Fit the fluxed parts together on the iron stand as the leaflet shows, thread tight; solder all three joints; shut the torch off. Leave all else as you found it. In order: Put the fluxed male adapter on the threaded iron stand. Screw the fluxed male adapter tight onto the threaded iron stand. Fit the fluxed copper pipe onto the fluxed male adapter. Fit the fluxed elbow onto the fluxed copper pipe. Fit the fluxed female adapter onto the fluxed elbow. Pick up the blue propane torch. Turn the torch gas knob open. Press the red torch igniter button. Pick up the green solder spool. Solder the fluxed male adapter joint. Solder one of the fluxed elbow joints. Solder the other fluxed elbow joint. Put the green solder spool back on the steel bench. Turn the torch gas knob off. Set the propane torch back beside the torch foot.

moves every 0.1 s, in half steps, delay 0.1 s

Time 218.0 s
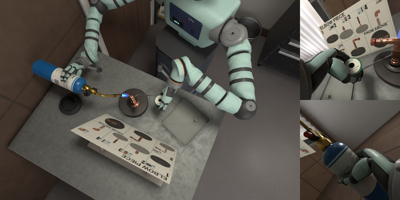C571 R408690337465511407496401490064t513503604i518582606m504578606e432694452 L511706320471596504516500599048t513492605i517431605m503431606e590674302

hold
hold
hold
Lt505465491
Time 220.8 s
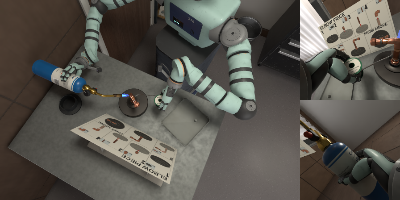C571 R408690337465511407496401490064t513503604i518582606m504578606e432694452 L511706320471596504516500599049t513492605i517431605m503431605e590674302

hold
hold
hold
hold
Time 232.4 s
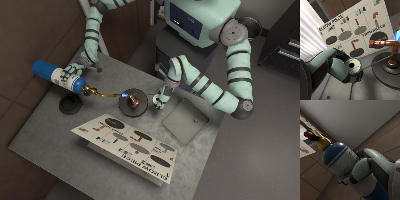C571 R408690337465511407496401490064t513503604i518582606m504578606e432694452 L508705321471596505516500599049t513492605i517431605m503431605e587673302

hold
hold
hold
hold
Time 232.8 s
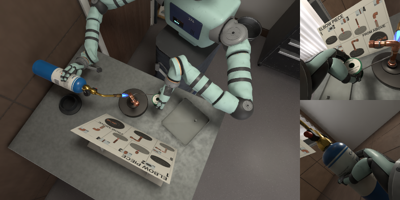C571 R408690337465511407496401490064t513503604i518582606m504578606e432694452 L508705321471596505516500599049t513492605i517431605m503431605e587673302

hold
hold
hold
hold
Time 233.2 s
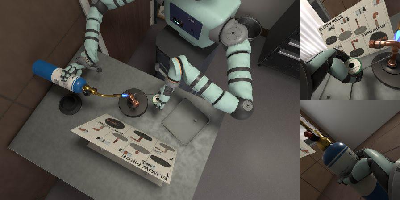C571 R408690337465511407496401490064t513503604i518582606m504578606e432694452 L508705321471596505516500599049t513492605i517431605m503431605e587673302

hold
hold
hold
hold
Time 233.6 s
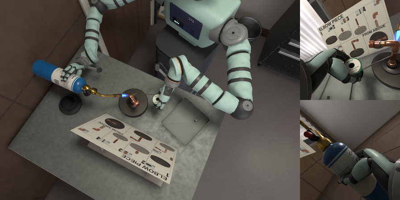C571 R408690337465511407496401490064t513503604i518582606m504578606e432694452 L508705321471596505516500599049t513492605i517431605m503431605e587673302

hold
hold
hold
hold
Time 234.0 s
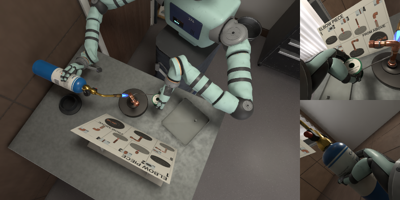C571 R408690337465511407496401490064t513503604i518582606m504578606e432694452 L508705321471596505516500599049t513492605i517431605m503431605e587673302

hold
hold
hold
hold
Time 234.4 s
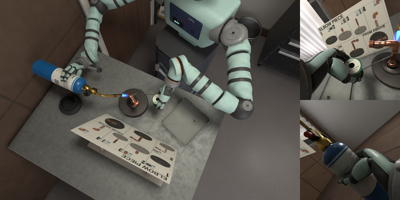C571 R408690337465511407496401490064t513503604i518582606m504578606e432694452 L508705321471596505516500599049t513492605i517431605m503431605e587673302

hold
Rt501545489
hold
hold
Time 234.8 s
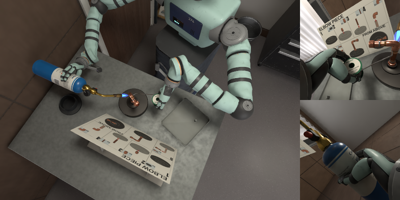C571 R408690337465511407496401490064t513503604i518582606m504578606e432694452 L508705321471596505516500599049t513492605i517431605m503431605e587673302

hold
hold
hold
hold
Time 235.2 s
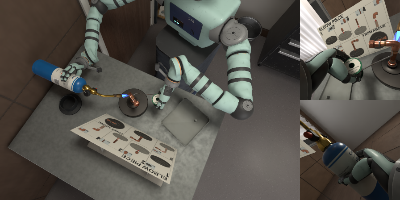C571 R408690337465511407496401490064t513503604i518582606m504578606e432694452 L508705321471596505516500599049t513492605i517431605m503431605e587673302

hold
hold
hold
hold
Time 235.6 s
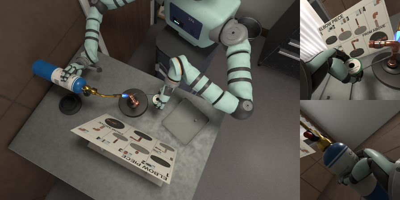C571 R408690337465511407496401490064t513503604i518582606m504578606e432694452 L508705321471596505516500599049t513492605i517431605m503431605e587673302

hold
hold
hold
hold
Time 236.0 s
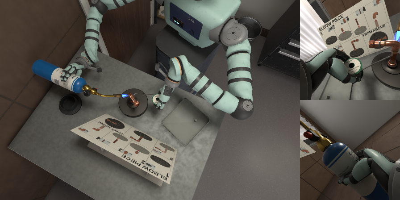C571 R408690337465511407496401490064t513503604i518582606m504578606e432694452 L508705321471596505516500599049t513492605i517431605m503431605e587673302

hold
hold
hold
hold
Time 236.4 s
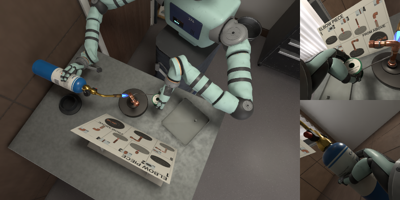C571 R408690337465511407496401490064t513503604i518582606m504578606e432694452 L508705321471596505516500599049t513492605i517431605m503431605e587673302

hold
hold
hold
hold
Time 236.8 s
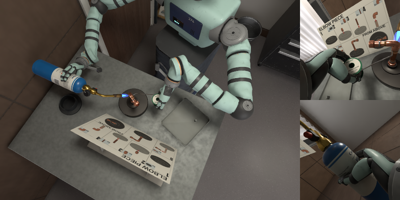C571 R408690337465511407496401490064t513503604i518582606m504578606e432694452 L508705321471596505516500599049t513492605i517431605m503431605e587673302

hold
hold
Rt503545490
hold
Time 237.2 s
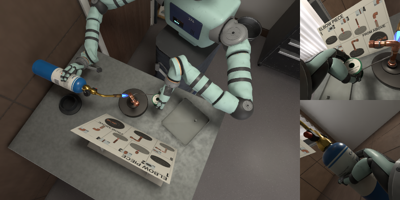C571 R408690337465511407496401490064t513503604i518582606m504578606e432694452 L508705321471596505516500599049t513492605i517431605m503431605e587673302

hold
hold
hold
hold
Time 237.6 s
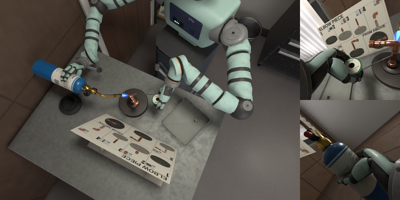C571 R408690337465511407496401490064t514503604i518582606m504578606e432694452 L508705321471596505516500599049t513492605i517431605m503431605e587673302

hold
hold
hold
hold
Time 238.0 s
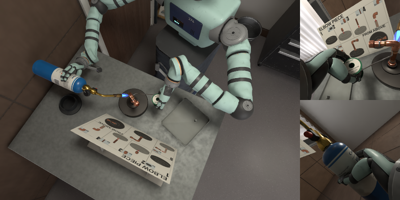C571 R408690337465511407496401490064t514503604i518582606m504578606e432694452 L508705321471596505516500599049t513492605i517431605m503431605e587673302

hold
hold
hold
hold
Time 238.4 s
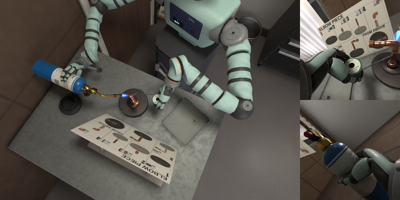C571 R408690337465511407496401490064t514503604i518582606m504578606e432694452 L508705321471596505516500599049t513492605i517431605m503431605e587673302

hold
hold
hold
hold
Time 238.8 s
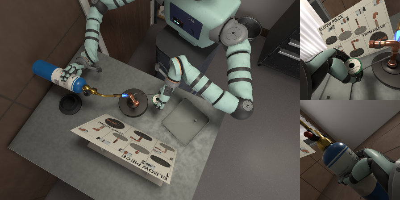C571 R408690337465511407496401490064t514503604i518582606m504578606e432694452 L508705321471596505516500599049t513492605i517431605m503431605e587673302

hold
hold
hold
hold
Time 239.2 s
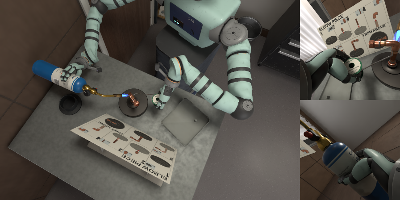C571 R408690337465511407496401490064t514503604i518582606m504578606e432694452 L508705321471596505516500599049t513492605i517431605m503431605e587673302

hold
hold
Lt503465491i500523495m500513497
hold
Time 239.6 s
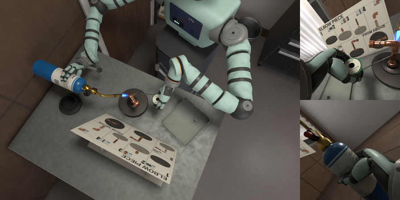C571 R408690337465511407496401490064t514503604i518582606m504578606e432694452 L508705321471596505516500599049t513492605i517431605m503431605e587673302

Rt501545489
hold
L505494502
L510494503
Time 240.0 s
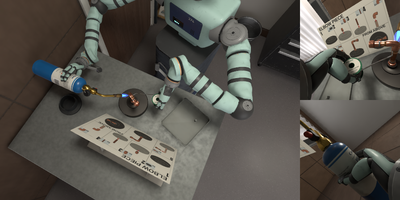C571 R408690337465511407496401490064t513503604i518582606m504578606e432694452 L508705321471596505516500599049t512492604i517431605m503431605e587673302

L510494503
L509492501
L507492502
hold
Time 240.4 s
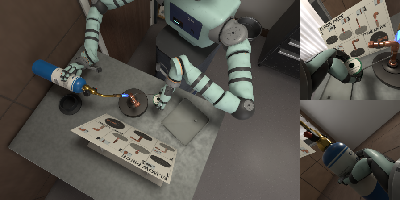C571 R408690337465511407496401490064t513503604i518582606m504578606e432694452 L509705320471596505516500599049t512492604i518431605m503431605e588672302

L501492504
L499492503
L499494503
L499496504
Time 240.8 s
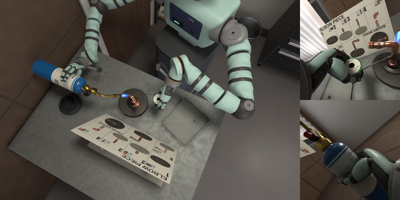C571 R408690337465511407496401490064t513503604i518582606m504578606e432694452 L509705320471596505516500599049t512492604i518431605m503431605e587672302

hold
hold
L503494501
hold
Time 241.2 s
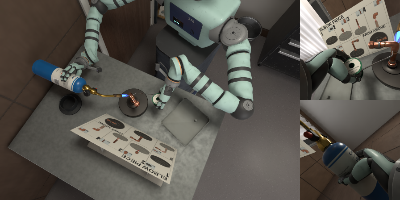C571 R408690337465511407496401490064t513503604i518582606m504578606e432694452 L508705321471596505516500599049t512492604i518431605m503431605e587672302

hold
hold
hold
hold
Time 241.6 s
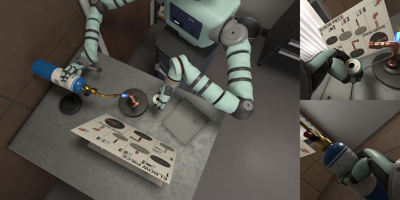C571 R408690337465511407496401490064t513503604i518582606m504578606e432694452 L508705320471596505516500599049t512492604i518431605m503431605e587672302

hold
hold
hold
hold
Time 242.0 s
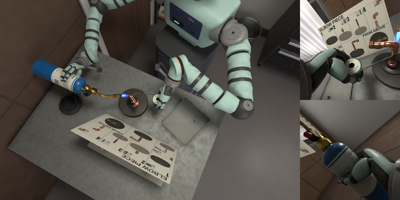C571 R408690337465511407496401490064t513503604i518582606m504578606e432694452 L508705320471596505516500599049t512492604i518431605m503431605e587672302

Lt505465491
hold
hold
hold
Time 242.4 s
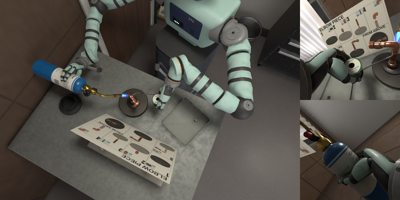C571 R408690337465511407496401490064t513503604i518582606m504578606e432694452 L508705320471596505516500599049t513492605i518431605m503431605e587672302

hold
hold
hold
hold
